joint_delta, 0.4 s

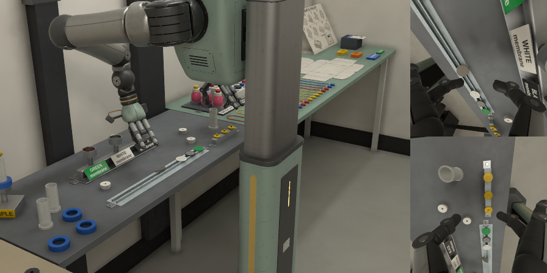R joints 96 83 -123 132 -68 -18 -45, 311 -375 143, 0 0 -100, -100 0 0, 65, tips 0 -42 141, 23 102 130, 0 41 142, -23 102 130. L joints 83 8 -115 93 -67 7 -35, 381 7 92, -27 1 -96, 83 -50 -24, 49, tips 0 34 131, 23 -103 129, 0 -33 132, -23 -100 131. Torso joints 796. Base. Camera -738 1305 806, 51 -77 -38, -84 -55 -1

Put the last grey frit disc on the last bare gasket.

R499499499499502499499501t500499500i500502498m500500500r500502498 L452485463486535537369501t500501499i500500500m500500500r500497497 B500500500
